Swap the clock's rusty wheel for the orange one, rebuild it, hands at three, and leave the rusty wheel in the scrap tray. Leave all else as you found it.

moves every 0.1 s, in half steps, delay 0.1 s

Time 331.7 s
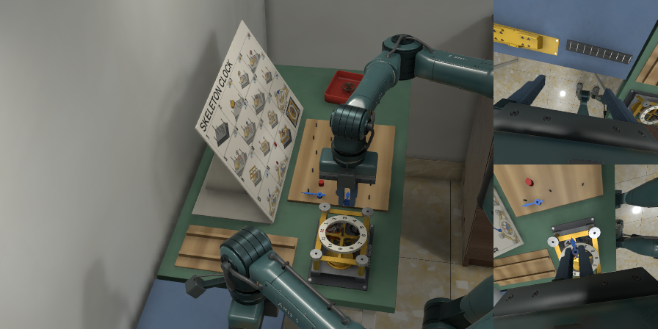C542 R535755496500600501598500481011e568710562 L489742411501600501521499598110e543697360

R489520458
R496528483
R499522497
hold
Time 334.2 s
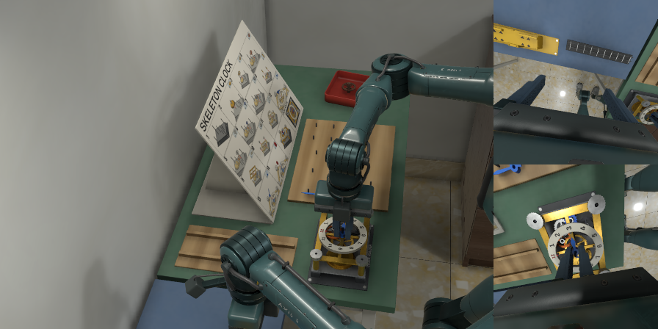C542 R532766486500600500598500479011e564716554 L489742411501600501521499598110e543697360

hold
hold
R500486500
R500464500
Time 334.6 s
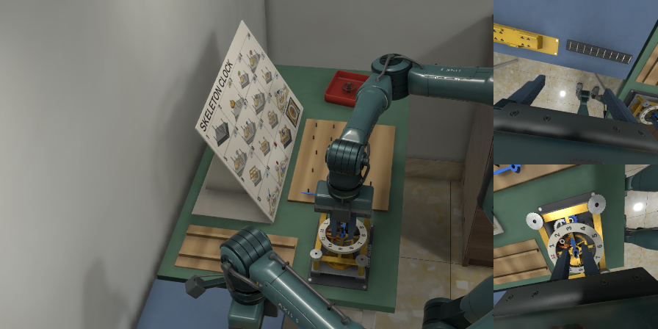C542 R532766486500600500598500479022e564716554 L489742411501600501521499598110e543697360

R498450511500488500500
R494450529500466500500
R490468550500444500500
R488494565498428499500
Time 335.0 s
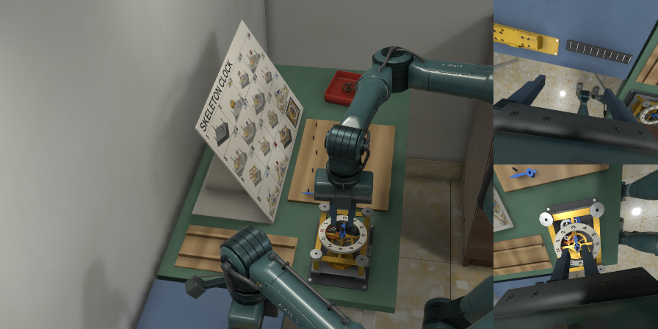C542 R531756490500600500600500496022e565710558 L489742411501600501521499598110e543697360

R483516579498420499500
R481526592500418500500
R482532597500418500500
R482536597500418500500
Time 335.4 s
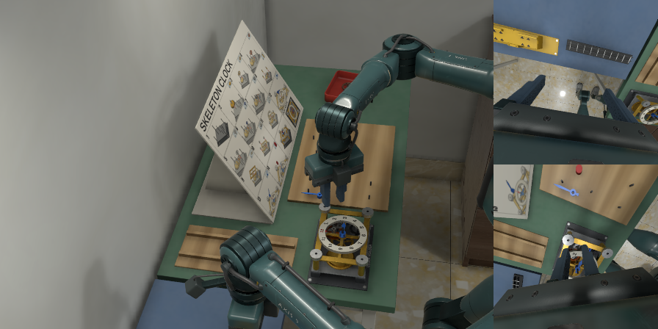C542 R527759508500600500586500551022e574712569 L489742411501600501521499598110e543697360

R483542588500418500500
R485554578500416500500
R489558555500424500500
R496550526500440500500
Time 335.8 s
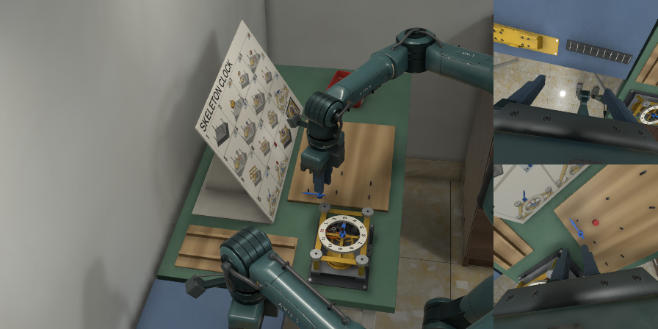C542 R523770526500600499542501591022e581715575 L489742411501600501521499598110e543697360

R499532506502460501500
R500514500
R500502500
R500498500500500500500
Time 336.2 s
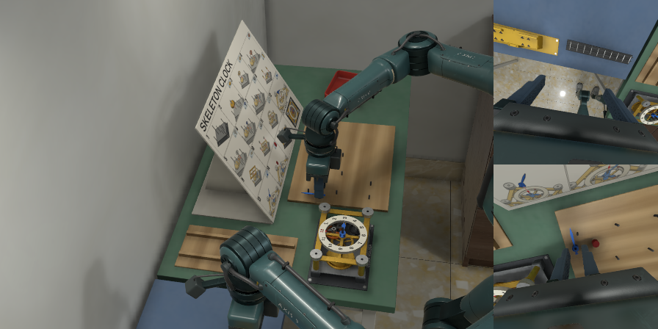C542 R523775527500600500519500598022e582716575 L489742411501600501521499598110e543697360

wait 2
R500500500
R500502500
R500510500
R500518500
R501516498
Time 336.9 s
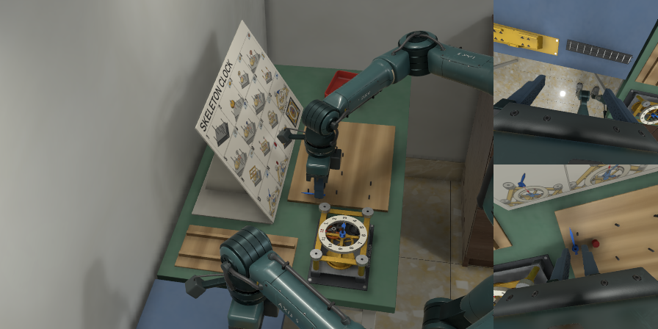C542 R523776527500600500519500598022e582716575 L489742411501600501521499598110e543697360

R500510500
R500506500
hold
hold
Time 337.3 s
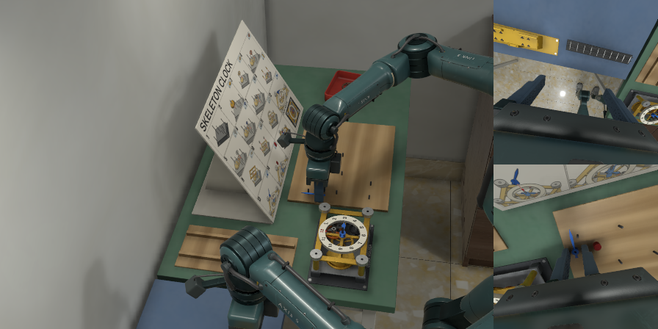C542 R523779527500600500519500598022e582717575 L489742411501600501521499598110e543697360

R500500500500500500477
hold
hold
hold
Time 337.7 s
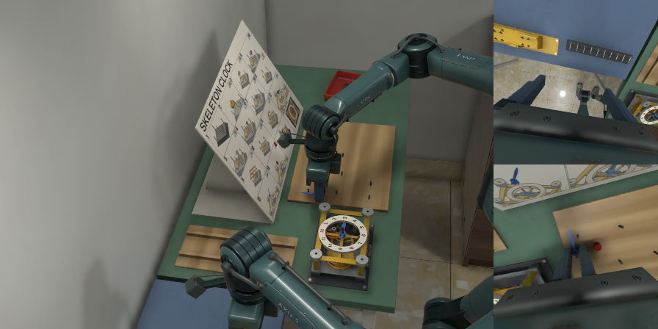C542 R523779527500600500519500598012e582717575 L489742411501600501521499598110e543697360

hold
hold
R500478500
R499456497
R503434480
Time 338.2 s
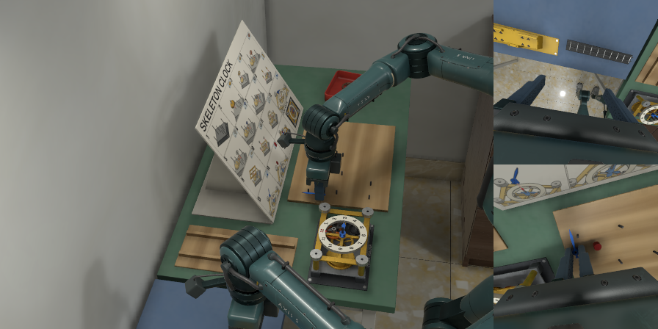C542 R523776527500600500519500598011e581716575 L489742411501600501521499598110e543697360

R507426462
R513430437
R518444419
R519458408e458476462
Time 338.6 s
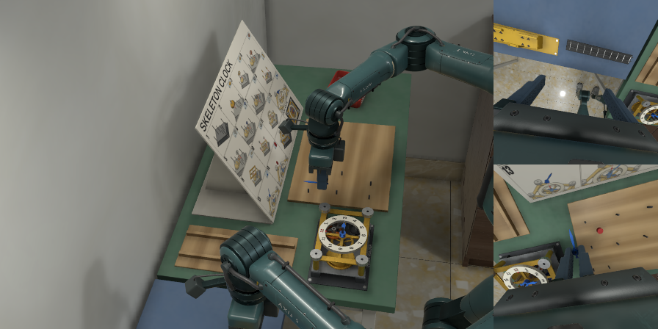C542 R525761517499600500519500598011e576710571 L489742411501600501521499598110e543697360

R519468406
R518474407
R519480413
R515494422
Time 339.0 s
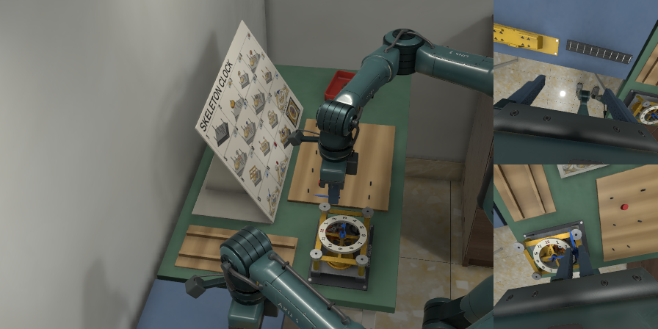C542 R530754498500600500519500598011e567707561 L489742411501600501521499598110e543697360

R513512437
R507526462
R502528485
R501518498
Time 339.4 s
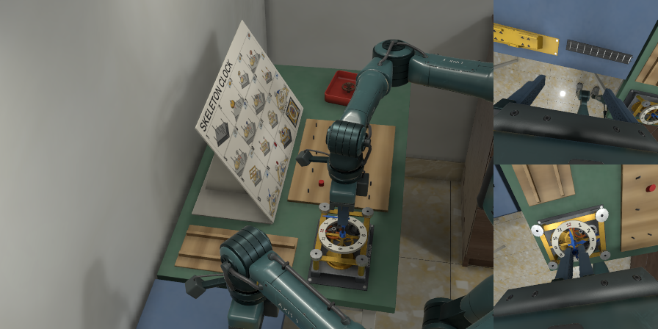C542 R532756487500600500519500598011e563708555 L489742411501600501521499598110e543697360

hold
R500502500
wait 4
R500500500500502500500
R500504500
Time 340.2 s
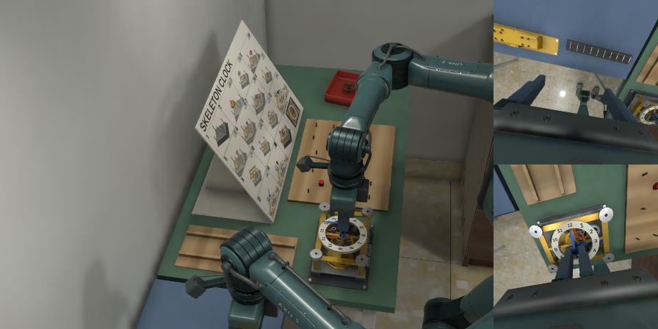C542 R532759486500600500519500598011e564710555 L489742411501600501521499598110e543697360

R500508500
R500510500
R498510499
R500512500
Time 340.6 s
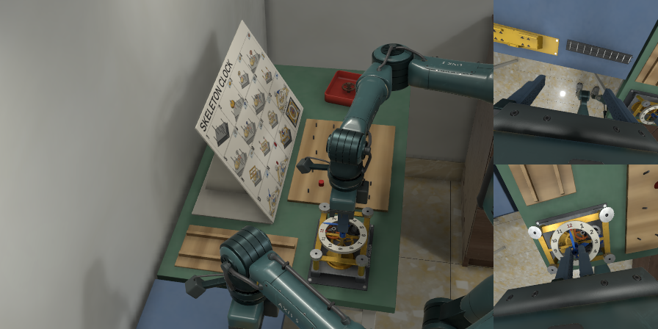C542 R532760486500600500520500598011e564711555 L489742411501600501521499598110e543697360

R500512500
R500510500
R500510500
R500508500
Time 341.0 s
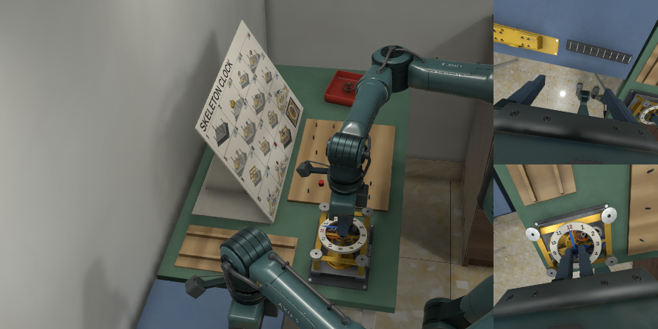C542 R532763486500600500520500598011e564712555 L489742411501600501521499598110e543697360

hold
hold
hold
R500500500500500500511
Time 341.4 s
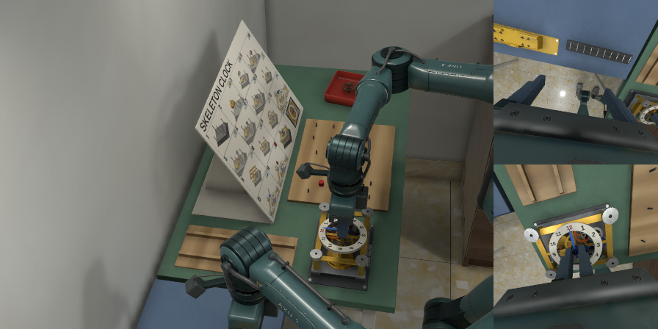C542 R532764486500600500520500598011e564712555 L489742411501600501521499598110e543697360

hold
hold
hold
hold
R500484500
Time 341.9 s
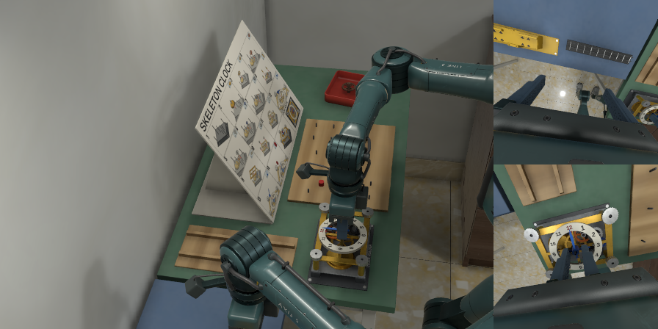C542 R532764486500600500520500598022e564712555 L489742411501600501521499598110e543697360

R501460503
R498454522
R493468550
R490492576
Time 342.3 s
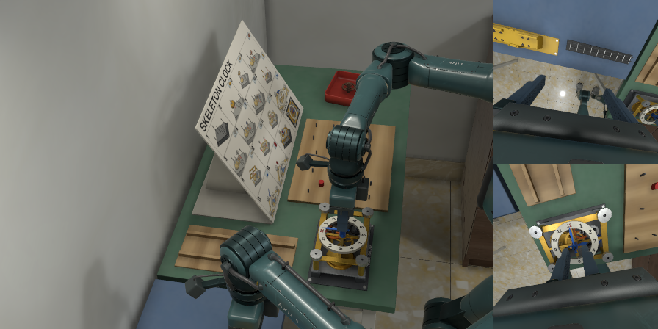C542 R532757489500600500520500598022e565708559 L489742411501600501521499598110e543697360

R489512590
R486526598
R486530602
R487532607
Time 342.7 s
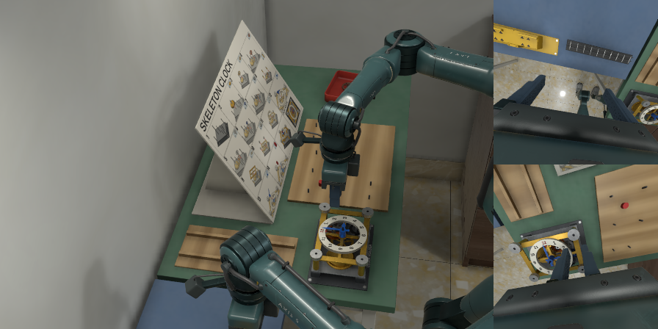C542 R529759509500600500520500598022e575710571 L489742411501600501521499598110e543697360

R487530607
R487536600
R487542589
R491546563
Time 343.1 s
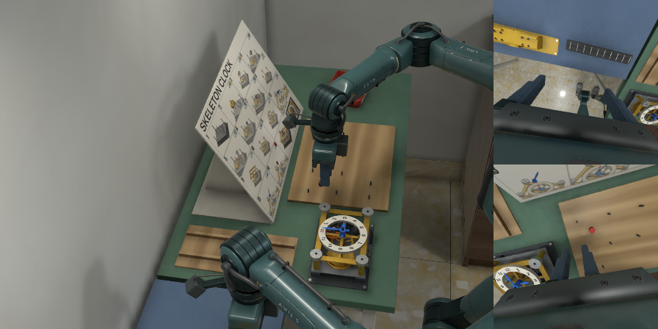C542 R526767531500600500520500598022e585712579 L489742411501600501521499598110e543697360

R496544533
R498530511
R499514502
hold
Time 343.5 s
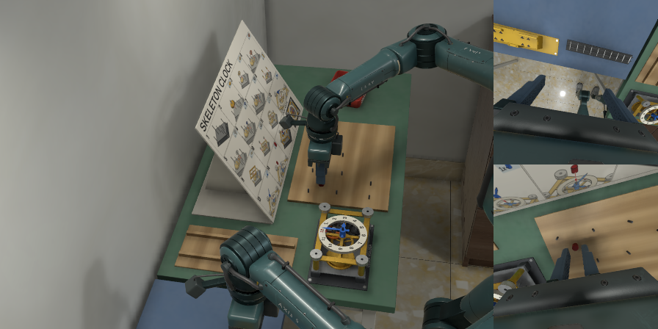C542 R524774538500600500520500598022e587715580 L489742411501600501521499598110e543697360

R501500498
hold
R500506500
R501516498
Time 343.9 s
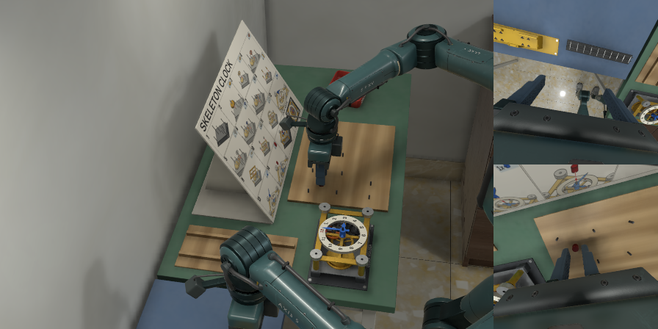C542 R525775537500600500520500598022e587715580 L489742411501600501521499598110e543697360

R501520498501500498500
R500514500
R500508500
hold
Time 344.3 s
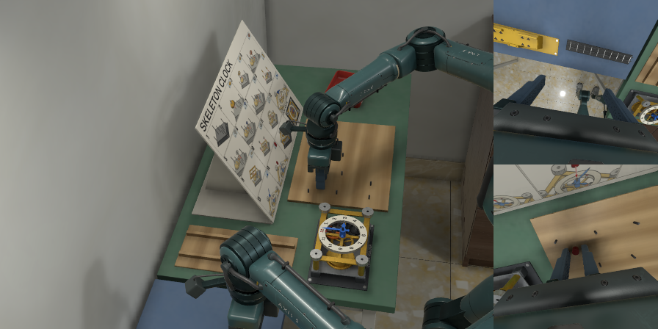C542 R525778537500600500520500598022e587716579 L489742411501600501521499598110e543697360

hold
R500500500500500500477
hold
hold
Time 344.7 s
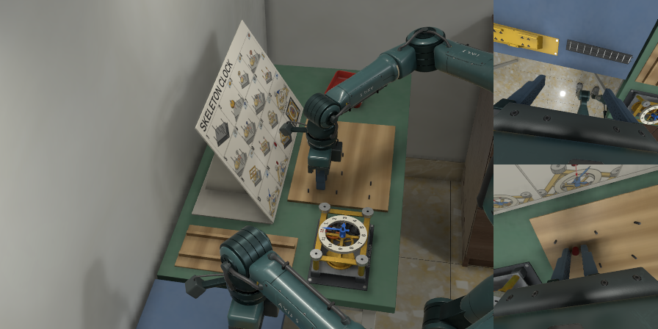C542 R525778537500600500520500598016e587716579 L489742411501600501521499598110e543697360

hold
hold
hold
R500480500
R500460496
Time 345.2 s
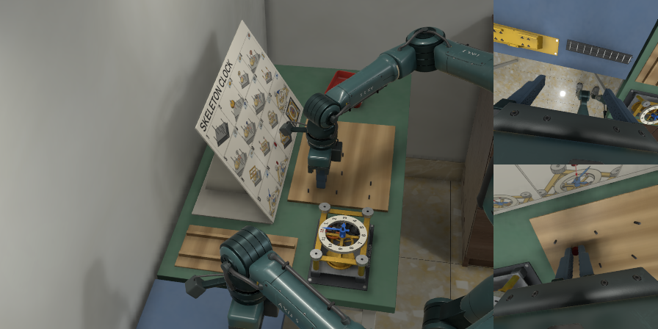C542 R525777537500600500520500598012e587716579 L489742411501600501521499598110e543697360

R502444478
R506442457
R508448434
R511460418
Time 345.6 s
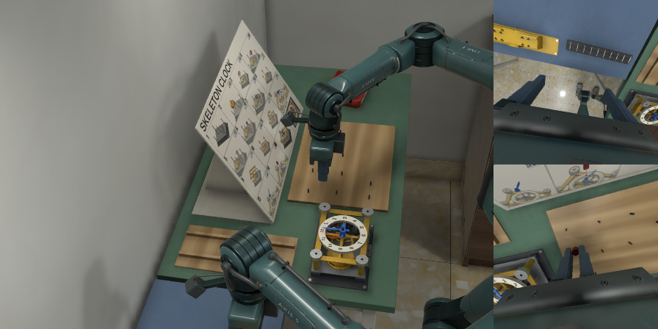C542 R526765529500600500520500598012e583712578 L489742411501600501521499598110e543697360

R512466409
R513468404
R511468403e452482456
R512470406
